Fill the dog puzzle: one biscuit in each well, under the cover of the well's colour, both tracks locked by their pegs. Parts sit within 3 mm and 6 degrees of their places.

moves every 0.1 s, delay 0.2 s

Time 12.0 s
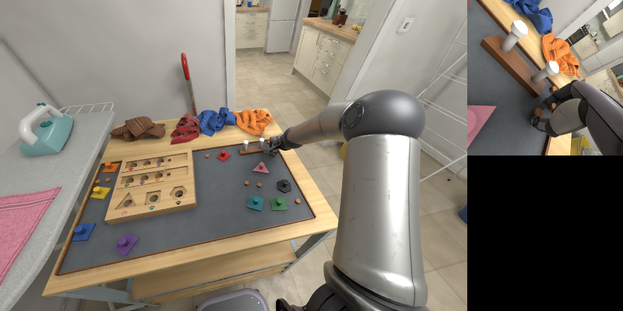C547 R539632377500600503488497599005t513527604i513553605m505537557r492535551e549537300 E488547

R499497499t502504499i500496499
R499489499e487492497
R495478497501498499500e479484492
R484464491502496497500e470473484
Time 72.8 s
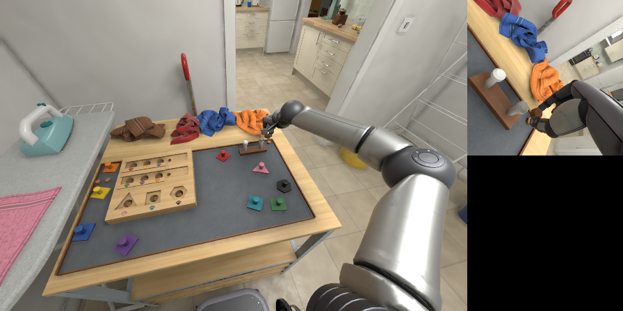C547 R521611383505599512460491591006t513526604i513552605m505537558r492535551e576560297 E488547

R416499480507472494500e469497518
R416500480507471493500e464495518
R416500480507471493500e459497519
R416500480508471493500
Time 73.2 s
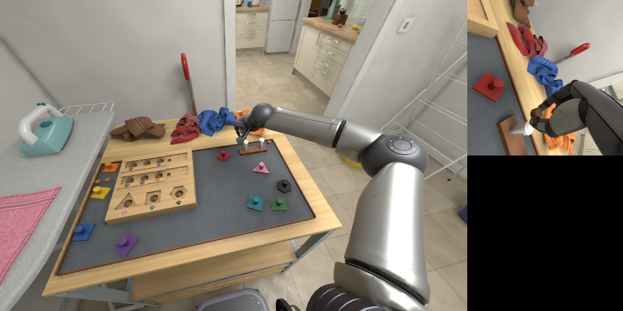C547 R498611377507598520436489576006t513526604i513552605m505537558r492535551e566558303 E488547

R417500480508472494500
R417500480508472494500
R417499480507473494500e444504512
R417499480507474494500e441510510
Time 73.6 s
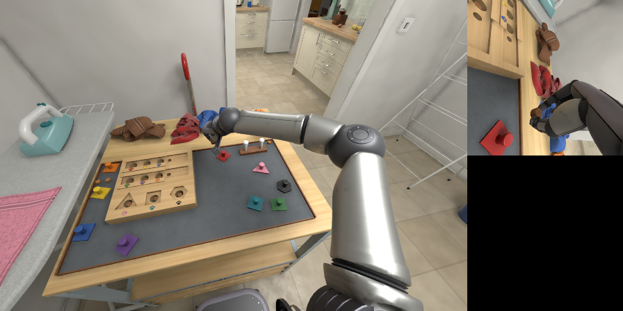C547 R470611372506595531414489550006t513526604i513552605m505537558r492535551e550557309 E488547

R417499480507475494500
R418500480506477495500
R424508481505479496500
R435520483505483496500
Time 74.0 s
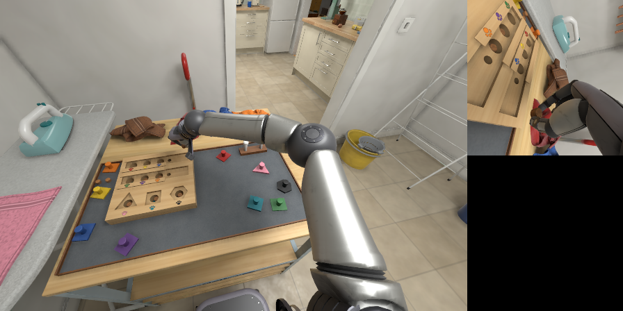C547 R443611366503592539403493523006t513526604i513552605m505537558r492535551e530560311 E488547

R453530488504487497500
R472534493503491498500e472529496
R488530497502494499500
R497523498
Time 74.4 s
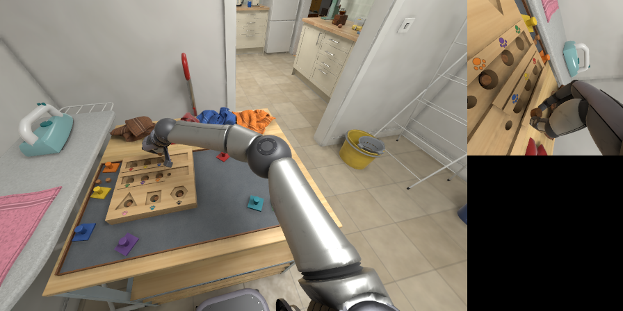C547 R425619362500590543400497506006t513526604i513552605m505537558r492535551e514568309 E488547

R500514499
R500507499
hold
hold
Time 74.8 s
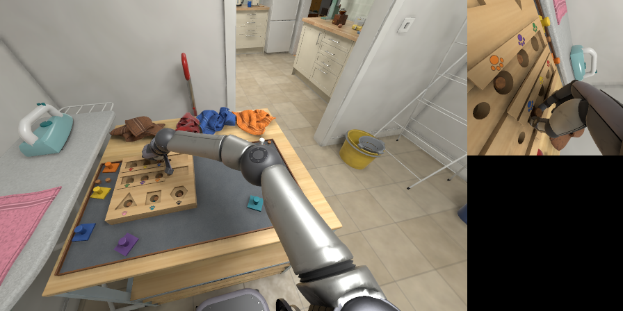C547 R424625361499590544400497503006t513526604i513552605m505537558r492535551e512573309 E488547

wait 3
R501499499
R501500499
hold
hold
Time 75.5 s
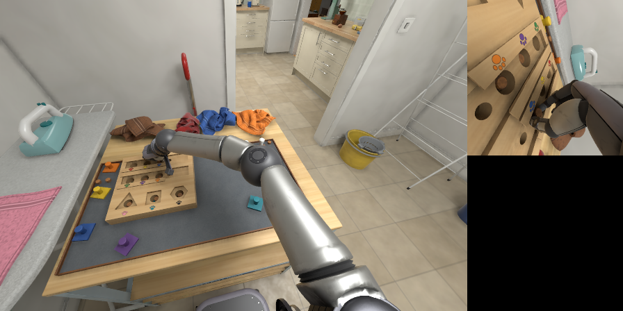C547 R424626362499590544400497503006t513526604i513552605m505537558r492535551e512573309 E488547

hold
R500499499t500503499i501497499
Rt500501500i500499500
Rt500499500i500501500
Rt500498500i500502500
Rt500498500i500502500
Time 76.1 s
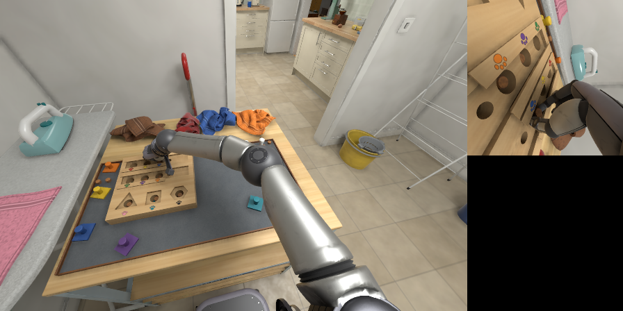C547 R424626362499590544400497503006t513526604i513552605m505537558r492535551e512573309 E488547

hold
R500498499i499502500m500500501r500500501
R500495499t500499500m500500502r500499503
R500491499m500499503
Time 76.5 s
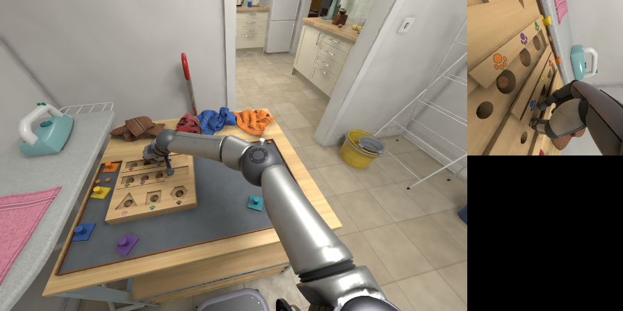C547 R424626362499590544400497503009t513524604i513555605m505537558r492535551e512573309 E488547

R500491499i500501500r500499503
Rm500500502r500500502
hold
Rm500501501
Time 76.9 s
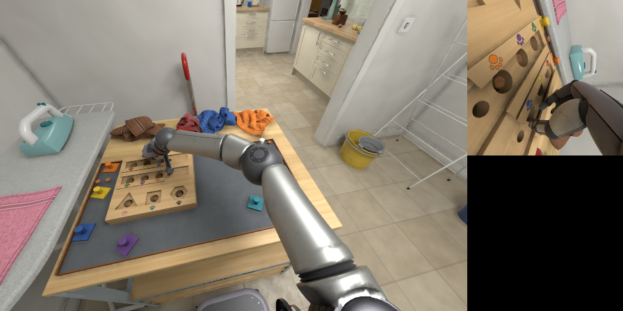C547 R424624362499590544400497503010t513523604i512556605m505536561r492534555e513571309 E488547

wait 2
R500497499t500494500i500505500
R500493499
R501485499500502501500
R505477500499504501500
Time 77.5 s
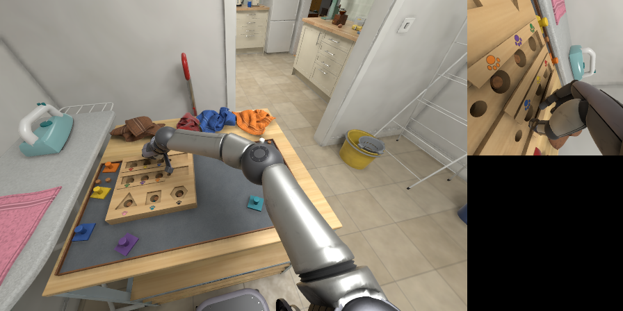C547 R424623362499590544400497503015t513520604i513559605m506537562r492534555e513571309 E488547

R519469505498508502500
R537466511497512503500e533476506
R557474517496517504500e550478507
R570485521495520505500
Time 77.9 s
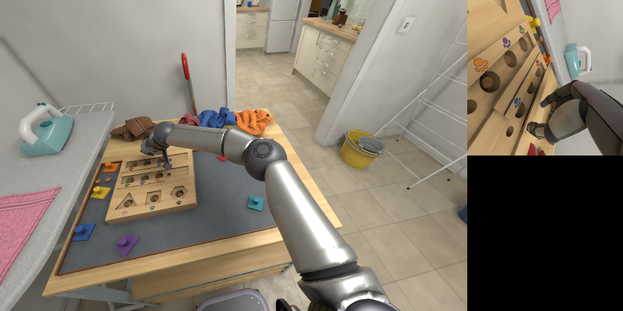C547 R429614363500591542401495510019t513517604i513561605m506537562r492534555e518565310 E488547

R577494523494524505500
R579498523493526506500e557488498
R579499523492528506500e554492495
R579499523492530506500e550496493
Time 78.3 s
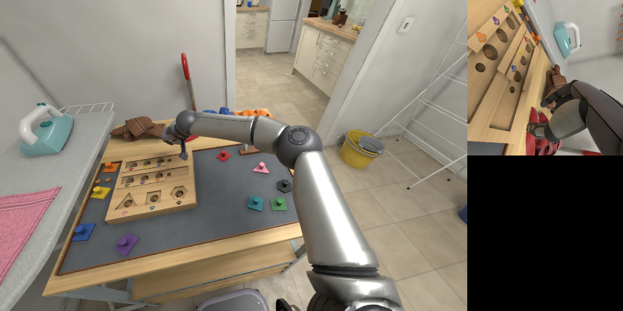C547 R450611369504593537406491532019t513517604i513561605m506537562r492534555e537559311 E488547

R579499524492531506500
R579499524492532506500
R579499524492531507500
R579498524492531507500e535501488
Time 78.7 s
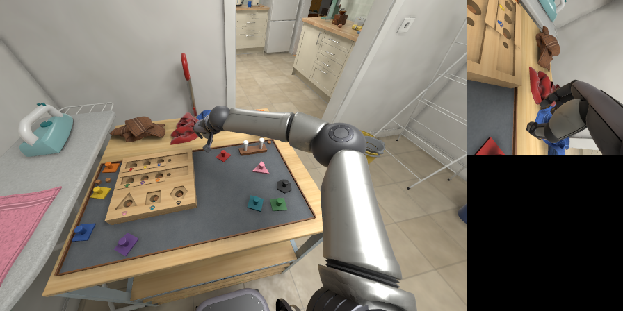C547 R476611377508596526423489562019t513517604i513561605m506537562r492534555e553558308 E488547

R579498524492531507500e531505489
R580499524492530506500e527507490
R580499524493529506500e523507491
R579501523493527505500e518507493
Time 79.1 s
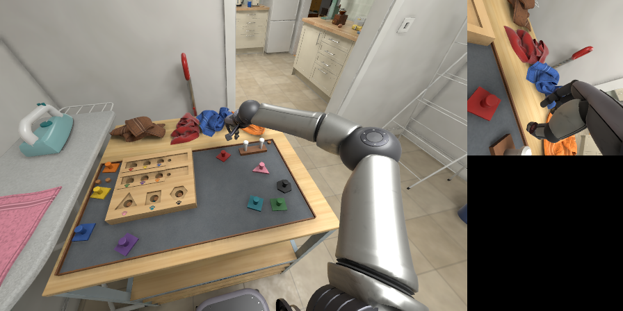C547 R503611385507599514450491586019t513517604i513561605m506537562r492534555e564558304 E488547

R574510522494525505500e513510496
R566522519494522504500e507513499
R548535514496518503500e502518503
R529541509497514502500
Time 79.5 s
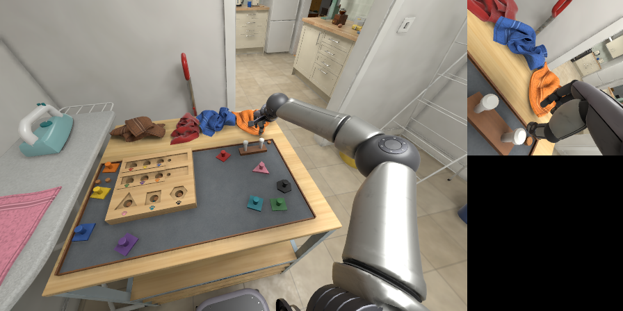C547 R528613393503600504480496598019t513517604i513561605m506537562r492534555e568562303 E488547

R513538503498509501500
R504528501499505501500
R500516499
hold
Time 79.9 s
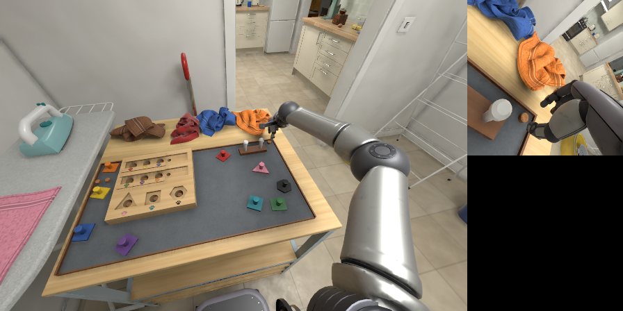C547 R539625396500600500495500600019t513517604i513561605m506537562r492534555e568567304 E488547

hold
hold
hold
hold
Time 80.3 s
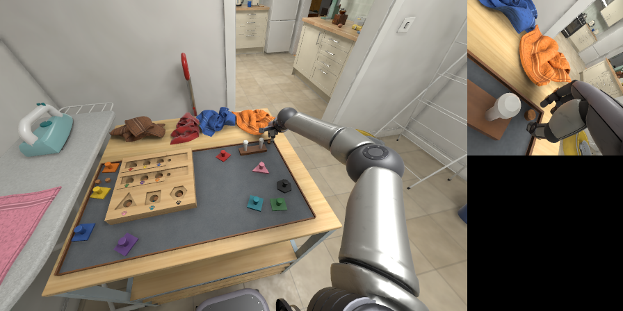C547 R539628396500600500496500600019t513517604i513561605m506537562r492534555e567567304 E488547

hold
R499498499
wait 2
R499497499500512500500
R499495499500522500500
R499496498500524500500
R499499498501518500500
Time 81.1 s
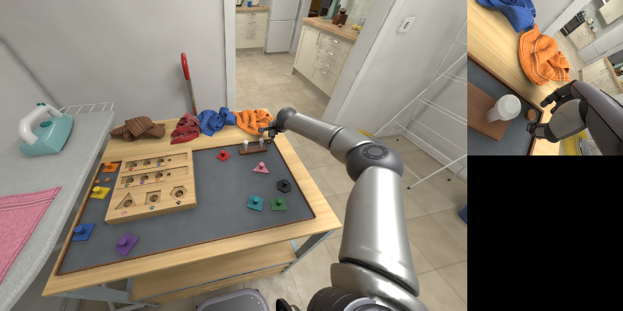C547 R538628396500600500506500600019t513517604i513561605m506537562r492534555e566566305 E488547

hold
R500501499500504500500
hold
R499499499
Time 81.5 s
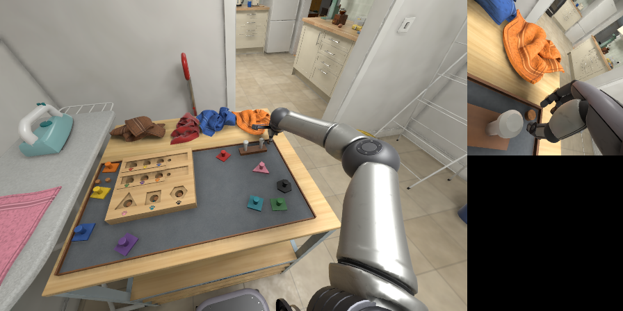C547 R539628396500600500522500598019t513517604i513561605m506537562r492534555e564565306 E488547

hold
hold
R499502500503500499500t500505500i500495500
R498505500504500499500
R498507500504500499500t500505500i500495500
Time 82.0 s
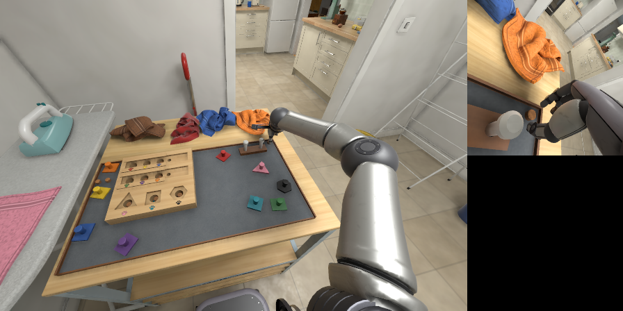C547 R539628396500600500522500598019t513517604i513561605m506537562r492534555e564565306 E488547

R498506500t500504500i500495500
Rt500503500i500495500
R499501499t500503500i500495500
Rt500503500i501495500
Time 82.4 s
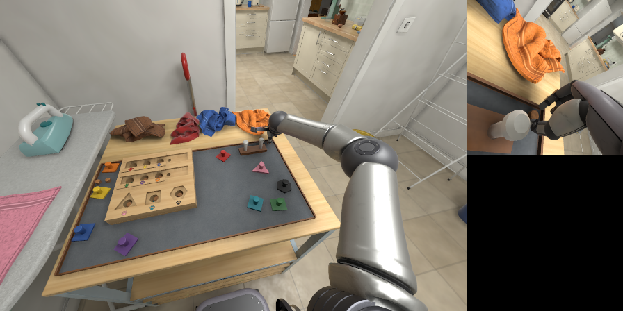C547 R538630396501600503522497597010t513523604i513555605m506537562r492534555e564565306 E488547

Rt500504500i501495500
Rt500504500i501494500
Rt500501500i500498500
Rt500503499i500495498m500500499r500500499
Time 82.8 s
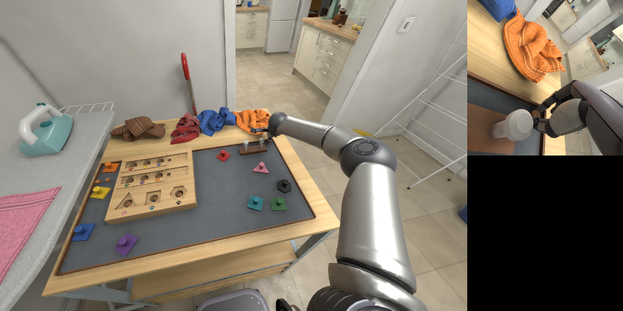C547 R538631396501600504522496597004t513526604i513549606m506537562r492534555e564565306 E488547

Rm500500498r500500498
Rt501506499i501494499m500500497
Ri501496499r500500498
R499500496t500505499i501496499m500500498r500500498e504501498
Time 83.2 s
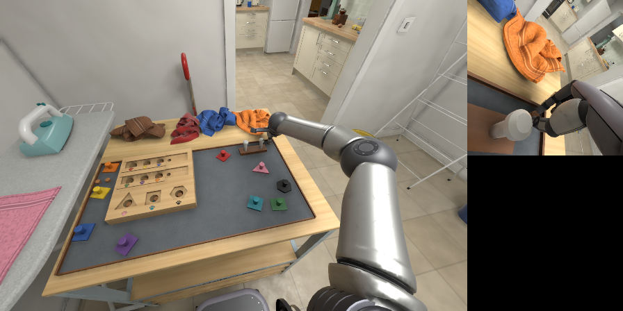C547 R538630396501600504522496597002t513527604i514547605m506537560r492534554e564565306 E488547

R499500492t500504499i501496499m500500498e507500497
R500501490r500501498e510500495
R500500488
R500501489
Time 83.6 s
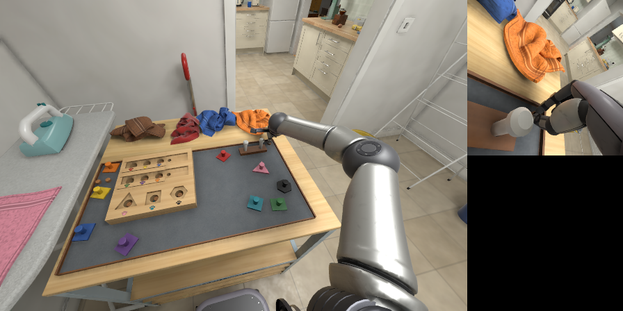C547 R538630394501600504522496597000t513531604i514544605m506537558r492534551e566565305 E488547

R499501489i500498499
hold
hold
hold
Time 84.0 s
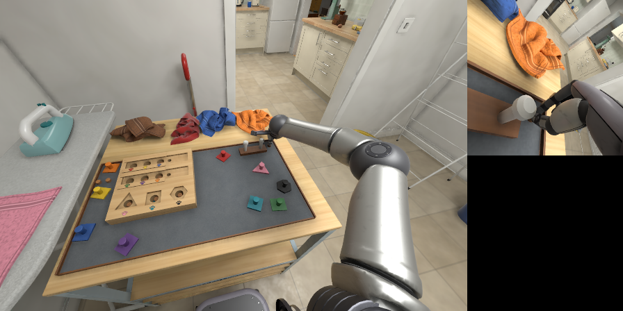C547 R538630392501600504522496597000t513531604i514544605m506537557r492535551e568565304 E488547

hold
hold
R500500499t500498500i500503500m500500501r500499501
Rt500491501i499511501m500500503r500499503
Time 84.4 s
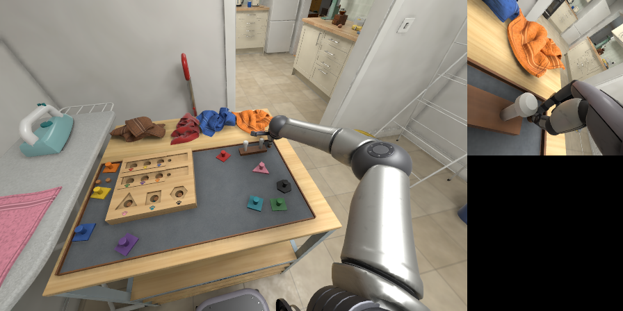C547 R538630391501600504522496597000t513531604i514544605m506537557r492535551e568565304 E488547

Rt500487501i499516501m500500505r500499504
Rt500487501i499514501m500500502r500500504
Rt500489500m500500502
hold
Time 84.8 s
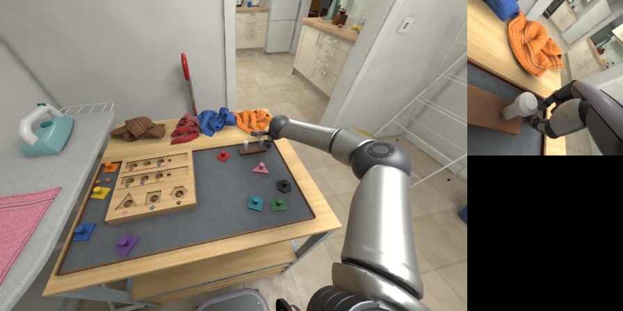C547 R538631391501600504522496597014t513521604i513557606m506537561r492534555e568565303 E488547

Rt500499500
hold
Rt500502500
hold
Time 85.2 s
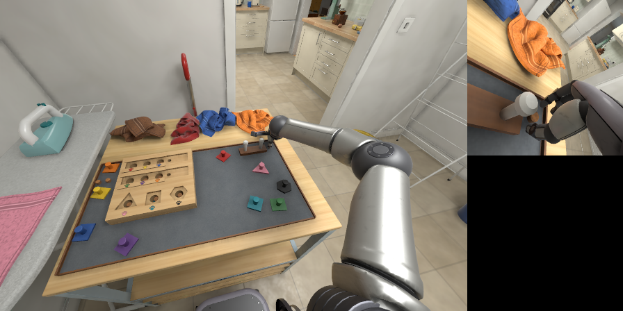C547 R538631391501600504522496597019t513517604i513561606m506537562r492534556e568565303 E488547

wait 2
R499496499
R499494499
R499491499
R500491499
hold
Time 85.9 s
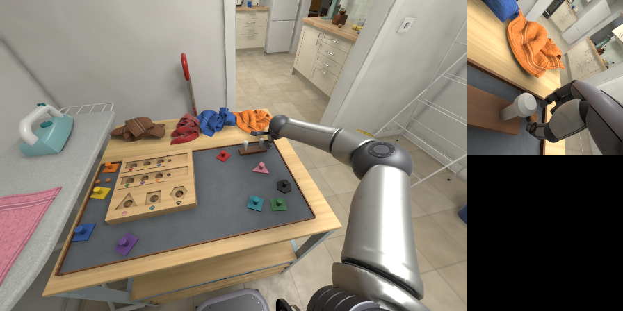C547 R538630391501600504522496597019t513517604i513561606m506537562r492534556e568564303 E488547

hold
hold
hold
R499497498499483500500
R499496497497466500500
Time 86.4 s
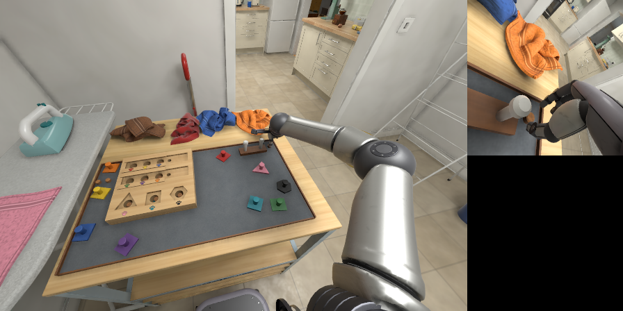C547 R538628391501600504522496597019t513517604i513561606m506537562r492534556e569563303 E488547

R500497497497457500500
R500500496498460500500e513517495
R499501497500473500500e508514498
R499501498500485500500
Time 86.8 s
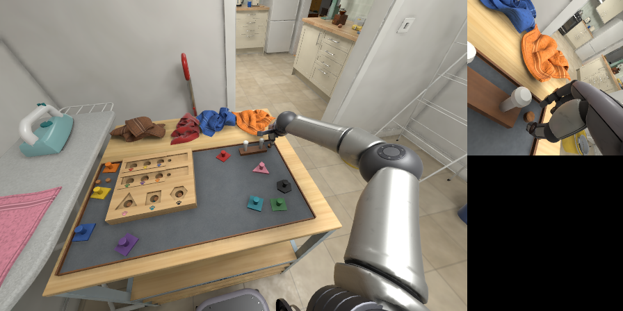C547 R538628390500600500488500599019t513517604i513561606m506537562r492534556e573566301 E488547

hold
hold
hold
hold
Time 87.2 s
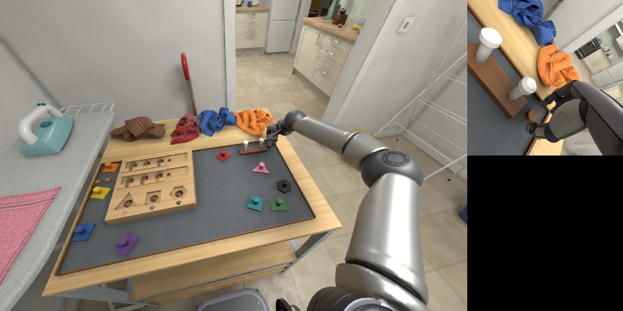C547 R538628390500600500470500595019t513517604i513561606m506537562r492534556e574568301 E488547

hold
R499505500502500500500t500502500i500496499
R499510500503500500500t500505500i500493499
R499513500503500500500
R500511500t500504500
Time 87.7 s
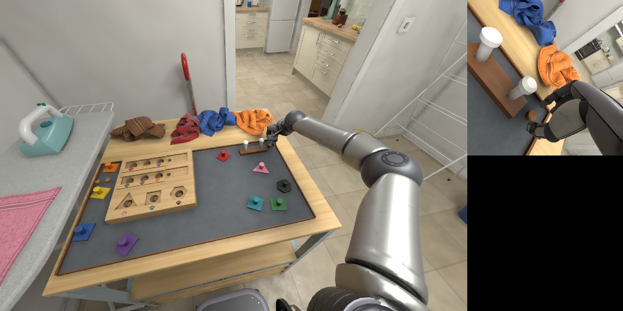C547 R538629390500600501470498595016t513519604i513557605m506537562r492534556e574568301 E488547

R499507499t500504500i500497500
Ri500497500
Rt500504500
Rt499504500i500497500
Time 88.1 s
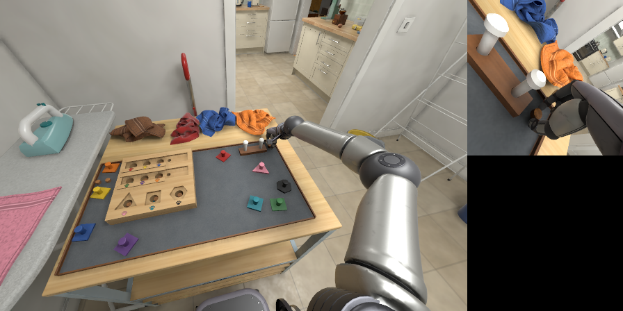C547 R538633390499600503470497595008t513524604i513553605m506537562r492534556e574569301 E488547

Rt500501500i499500500
Rt500503499i500497499m500500499r500500498
Rm500500497
Rt501505499i501495499r500500497
R500494499m500500497
